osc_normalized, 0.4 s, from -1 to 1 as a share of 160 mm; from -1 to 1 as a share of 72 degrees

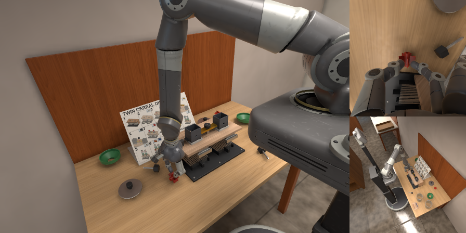R 448 244 61, 8 0 -100, 99 12 8, 15, tips 0 -20 176, 30 124 158, 0 18 178, -30 125 157. Base. Camera -93 524 678, 76 -44 -48, -54 -84 -8

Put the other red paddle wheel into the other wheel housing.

[0.000, 0.001, -0.026, 0.004, -0.003, 0.000, 0.81, 0.000, 0.000, 0.000, 0.000, 0.000, 0.000, 0.000, 0.000, 0.000, 0.000, 0.000, 0.000, 0.000, 0.000, 0.000]
